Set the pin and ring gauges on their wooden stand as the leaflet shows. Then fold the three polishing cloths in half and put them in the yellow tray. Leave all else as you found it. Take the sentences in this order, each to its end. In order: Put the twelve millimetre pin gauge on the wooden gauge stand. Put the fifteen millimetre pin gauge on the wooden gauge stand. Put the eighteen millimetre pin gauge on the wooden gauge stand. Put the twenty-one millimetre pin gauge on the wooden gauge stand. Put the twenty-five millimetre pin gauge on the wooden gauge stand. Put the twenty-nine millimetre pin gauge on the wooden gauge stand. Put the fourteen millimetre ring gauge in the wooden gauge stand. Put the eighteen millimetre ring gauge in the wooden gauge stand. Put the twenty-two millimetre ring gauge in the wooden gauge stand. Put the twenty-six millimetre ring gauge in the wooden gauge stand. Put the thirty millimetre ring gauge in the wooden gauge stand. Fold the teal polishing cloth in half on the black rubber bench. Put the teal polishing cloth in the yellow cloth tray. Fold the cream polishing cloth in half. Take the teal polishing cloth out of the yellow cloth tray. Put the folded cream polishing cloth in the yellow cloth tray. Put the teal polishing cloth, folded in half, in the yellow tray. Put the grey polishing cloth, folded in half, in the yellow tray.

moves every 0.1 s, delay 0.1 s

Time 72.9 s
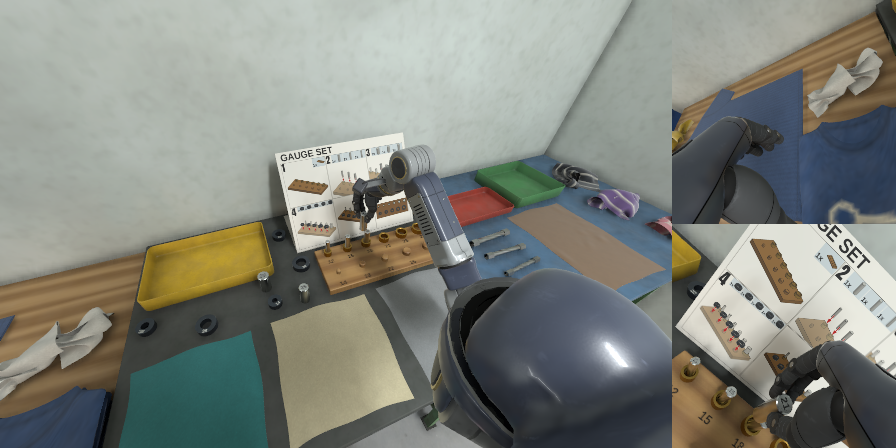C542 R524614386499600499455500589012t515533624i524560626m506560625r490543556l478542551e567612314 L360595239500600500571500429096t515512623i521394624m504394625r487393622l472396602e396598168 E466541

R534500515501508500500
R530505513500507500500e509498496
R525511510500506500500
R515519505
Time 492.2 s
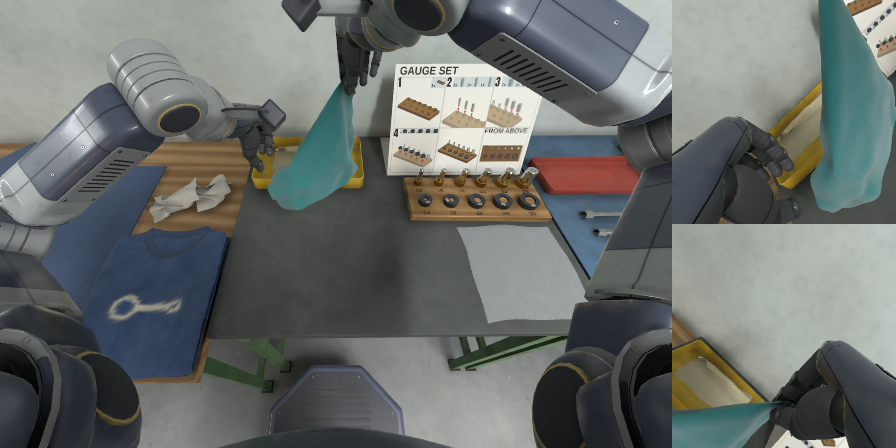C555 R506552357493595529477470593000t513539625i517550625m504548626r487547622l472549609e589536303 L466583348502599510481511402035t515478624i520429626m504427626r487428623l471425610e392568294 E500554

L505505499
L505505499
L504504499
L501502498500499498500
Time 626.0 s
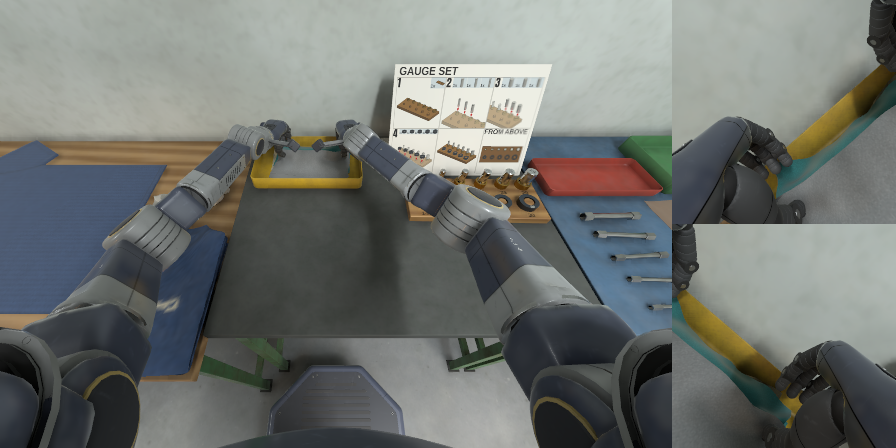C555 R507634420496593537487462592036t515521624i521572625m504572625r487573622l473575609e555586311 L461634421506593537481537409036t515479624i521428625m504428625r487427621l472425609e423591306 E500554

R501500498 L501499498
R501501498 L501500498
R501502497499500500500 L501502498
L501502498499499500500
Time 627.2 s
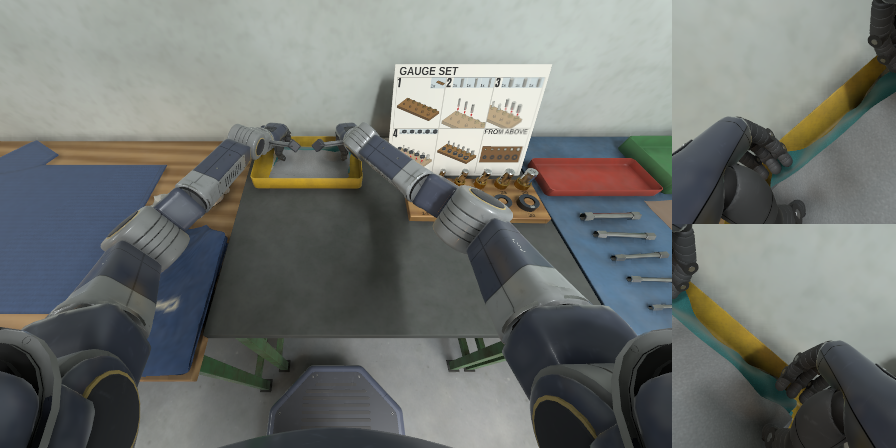C555 R507635417495595531487468594036t515521624i521572625m504572625r487573622l473575609e556586310 L461635419506595531482532407036t515479624i521428625m504428625r487427621l472425609e422591306 E500554

R500499497 L501499497
hold
hold
R501499498
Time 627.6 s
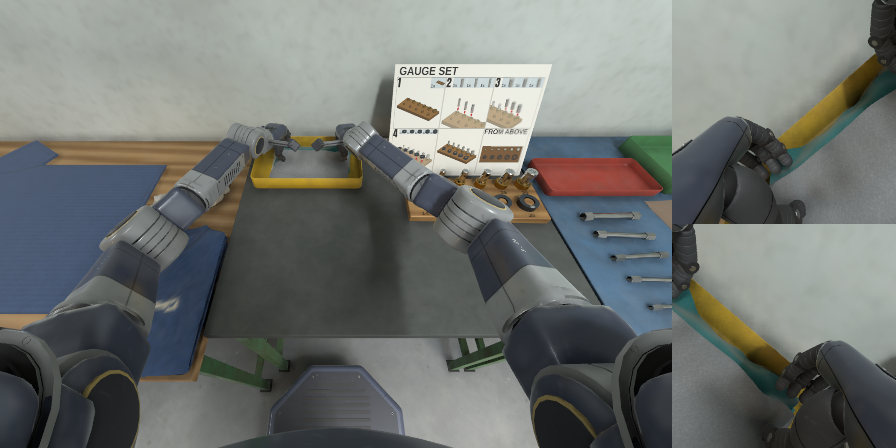C555 R507635417495595530487470594036t515521624i521572625m504572625r487573622l473575609e556586310 L461635418506595530482530406036t515479624i521428625m504428625r487427621l472425609e422591306 E500554

hold
R501500498 L500500498
R501501498 L500501498
R501501498 L500501498
R500501498 L501501498
hold
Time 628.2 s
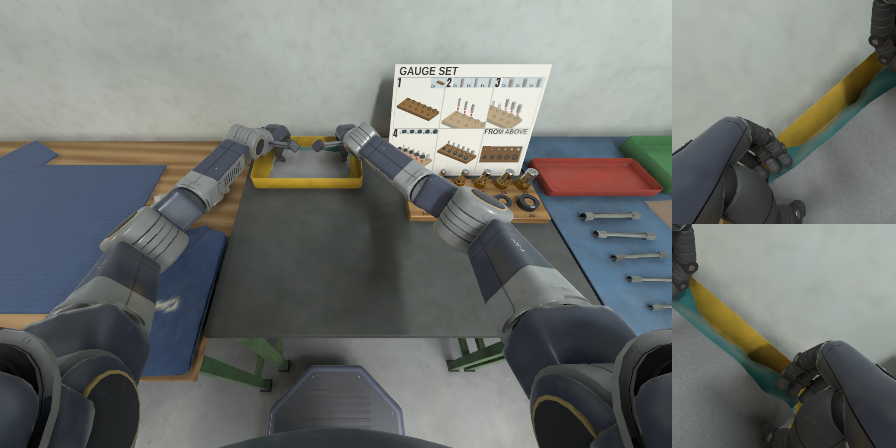C555 R507636417495595530487470594036t515521624i521572625m504572625r487573622l473575609e556586310 L461636418506595530482530406036t515479624i521428625m504428625r487427621l472425609e422591305 E500554

R500500496 L501500496499500500500
R501499495499500500500 L500499495
R501499494 L500499494499500500500
R501499494499500500500 L501499495
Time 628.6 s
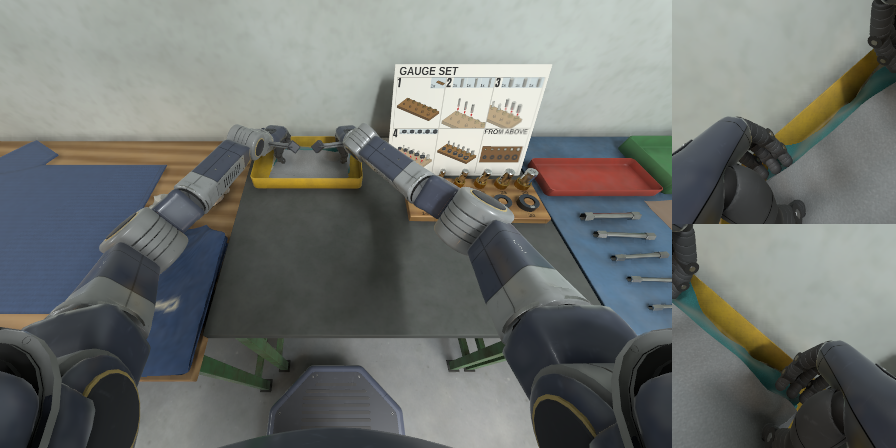C555 R507636416495596529487471595036t515521624i521572625m504572625r487573622l473575609e557587310 L461636417506596529482529406036t515479624i521428625m504428625r487427621l472425609e422592305 E500554

R501500495 L500499496499500500500
hold
hold
hold
L501498498501500500500
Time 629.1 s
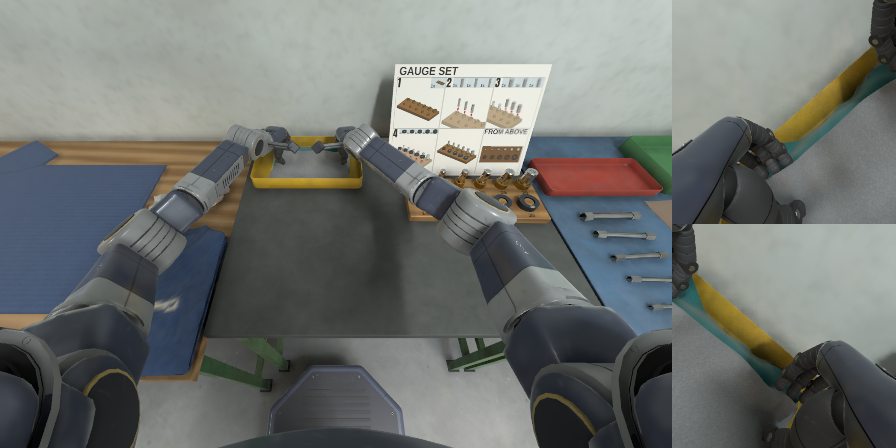C555 R507636414495596528487471595036t515521624i521572625m504572625r487573622l473575609e558587310 L461637416506596527482528406036t515479624i521428625m504428625r487427621l472425609e421592305 E500554

R500499498501500500500 L501499498502500500500
R500499498503500500500 L501499498503500500500
R501499498504500500500e502500500 L501499498503500500500
R501499498504500500500 L501499498503500500500
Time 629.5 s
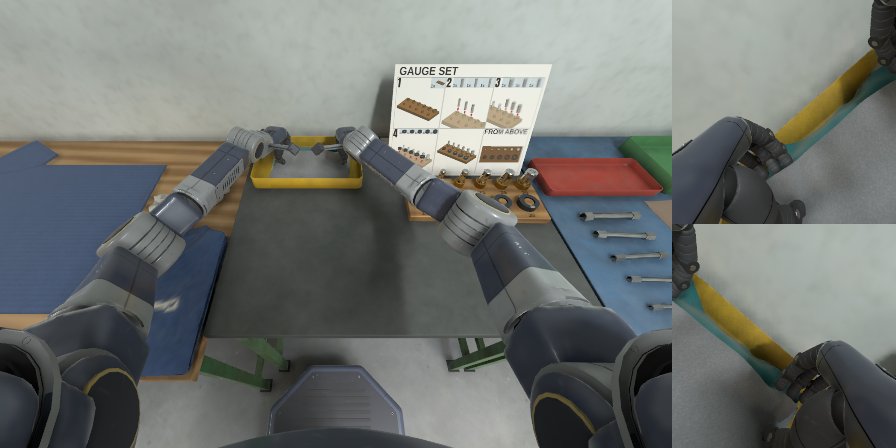C555 R507637414496595531487469594036t515521624i521572625m504572625r487573622l473575609e558588309 L461636416506595530482531407036t515479624i521428625m504428625r487427621l472425609e420593304 E500554

R501499498504500500500 L501499498504500500500
R501499498504500500500 L500499498504500500500
R500499498504500500500 L500499498504500500500
R500500497504500500500 L500500497504500500500e498503497
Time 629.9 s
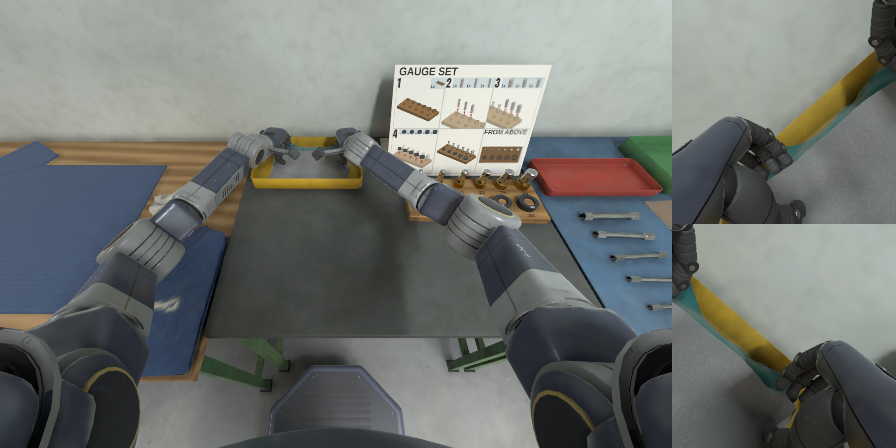C555 R507636415496593536487463592036t515521624i521572625m504572625r487573622l473575609e560589309 L461636416506593535482536408036t515479624i521428625m504428625r487427621l472425609e420595302 E500554

R500500496504500500500 L501501496504500500500e498504497
R501500494 L500500494503500500500
R501501492501500500500 L500500493502500500500
R500500493501500500500 L500500493
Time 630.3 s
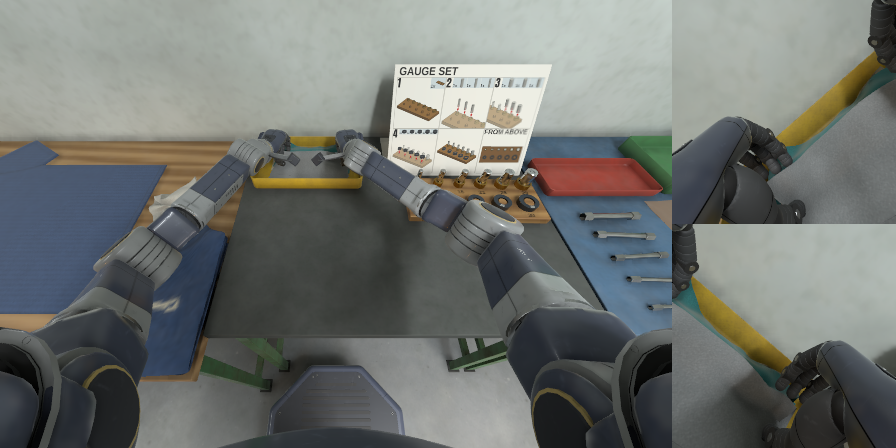C555 R507637413496591540487460591036t515521624i521572625m504572625r487573622l473575609e562592307 L461637414506591540482541410036t515479624i521428625m504428625r487427621l472425609e418598300 E500554

R500499494 L501499493
hold
hold
hold
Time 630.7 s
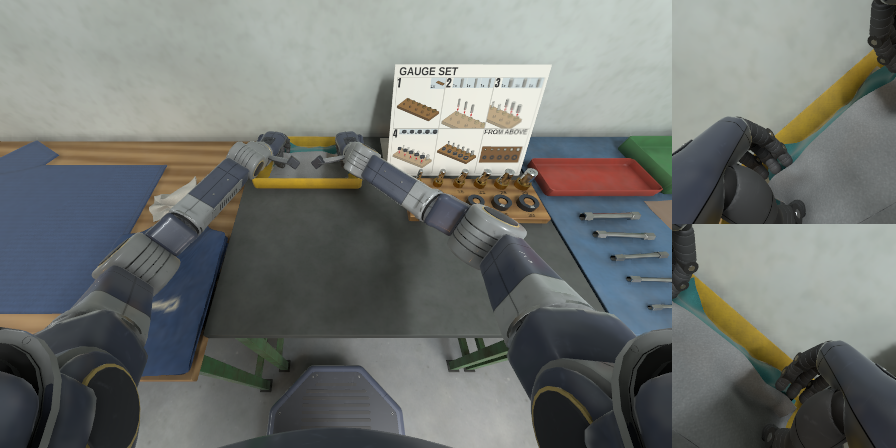C555 R507637412496591541487459590036t515521624i521572625m504572625r487573622l473575609e564593306 L461637413506591540482541411036t515479624i521428625m504428625r487427621l472425609e417600298 E500554

hold
R500499498
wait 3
R501500499 L500500498
R501501498 L500501498
R500501497 L501501497
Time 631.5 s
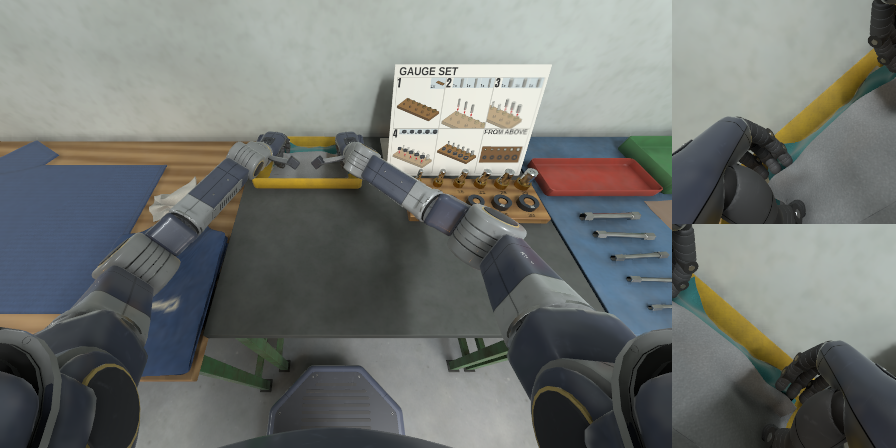C555 R507637411496591541487459590036t515521624i521572625m504572625r487573622l473575609e564593306 L461637412506591540482541411036t515479624i521428625m504428625r487427621l472425609e417600298 E500554

R500500496 L501500496
R501500495 L500499495
R501500494 L501499495
R500499495 L501500496
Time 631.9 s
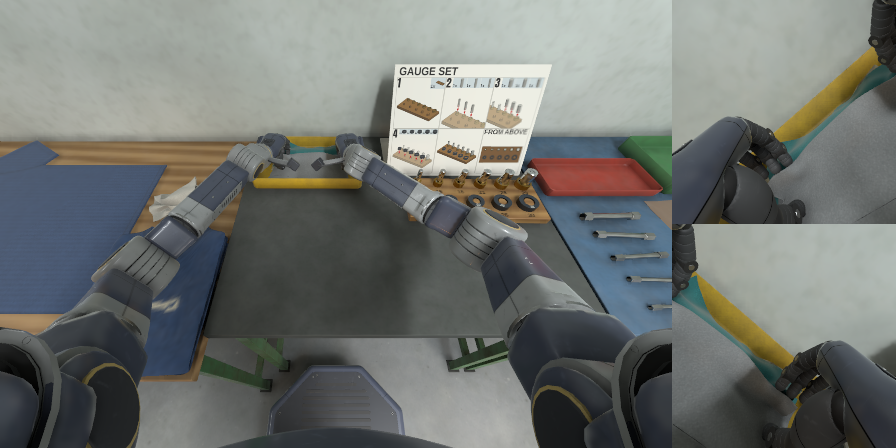C555 R507637410496591541487459590035t515522624i521572625m504572625r487573622l473575609e564594306 L461637411506591540482541411036t515479624i521428625m504428625r487427621l472425609e417601297 E500554

L500499496
R501500498 L500499497
hold
Rt499499500
Rt499498500
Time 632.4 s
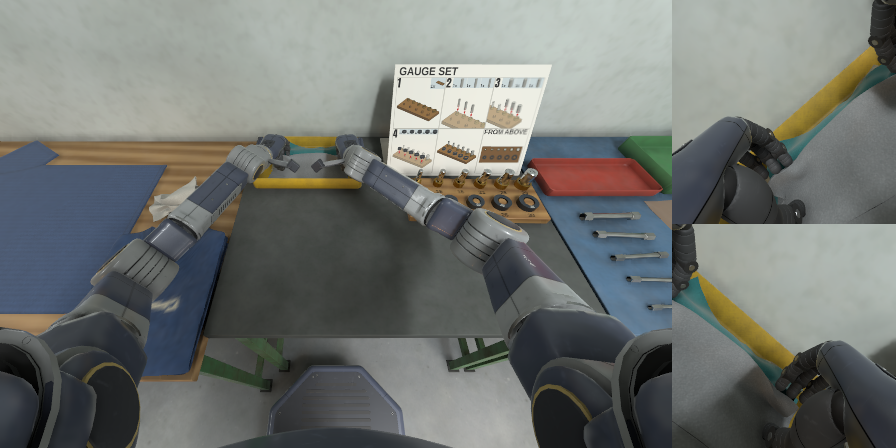C555 R507638409496591541487459590035t515522624i521572625m504572625r487573622l473575609e565595305 L461638410506591540482541411036t515479624i521428625m504428625r487427621l472425609e416601296 E500554

hold
R500499499
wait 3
R501499498t500498501
R501498497 L500499498
R501498496 L500499497
R500499496 L501499496
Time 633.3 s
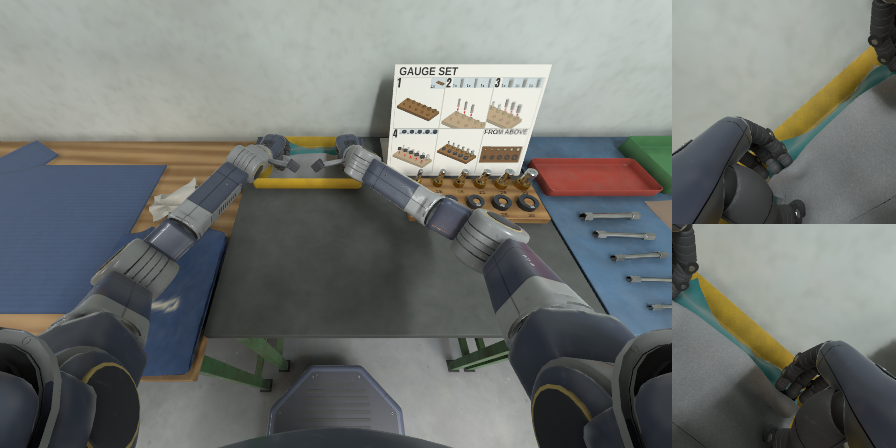C555 R507637409496591541487459590036t515521625i521572625m504572625r487573622l473575609e565595305 L461637410506591540482541411036t515479624i521428625m504428625r487427621l472425609e416601296 E500554

R500500495 L501499496
R500499495 L500499496
R500499496t501500499
R500500497 L501499497
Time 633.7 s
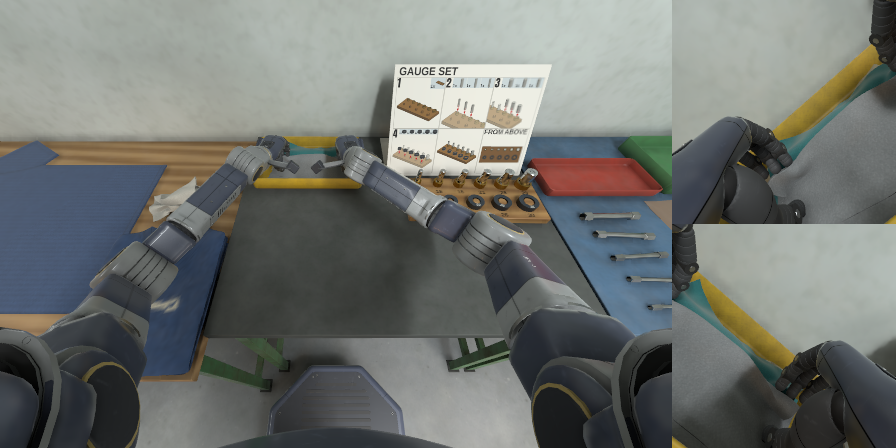C555 R507637407496591541487459590037t515520625i521572625m504572625r487573622l473575609e566596304 L461637409506591540482541411036t515479624i521428625m504428625r487427621l472425609e416602295 E500554

hold
Rt500501500
hold
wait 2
R501496499 L500496499
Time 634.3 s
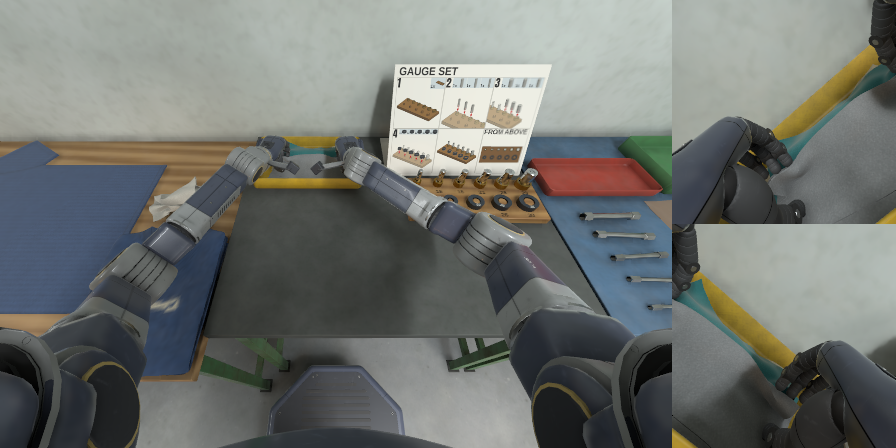C555 R507637407496591541487459590035t515522624i521572625m504572625r487573622l473575609e566596304 L461637409506591540482541411036t515479624i521428625m504428625r487427621l472425609e415603295 E500554

R501493500 L500493500
R501491503499500500500 L500491503499500500500
R500490505498500500500e497487508 L501489505
R500487506497500500500 L501487505497500500500
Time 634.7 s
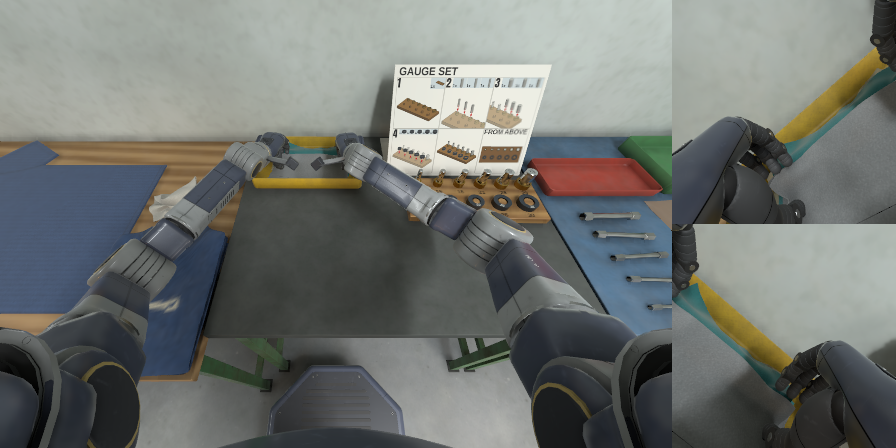C555 R507635408496592540487460591035t515522624i521572625m504572625r487573622l473575609e566595305 L461635410506592540482540410036t515479624i521428625m504428625r487427621l472425609e415601296 E500554

R501486506497500500500 L501486505496500500500
R502485504496500500500 L500485504495500500500
R502485503495500500500 L499485503495500500500
R502484503494500500500 L500483503495500500500e502481512
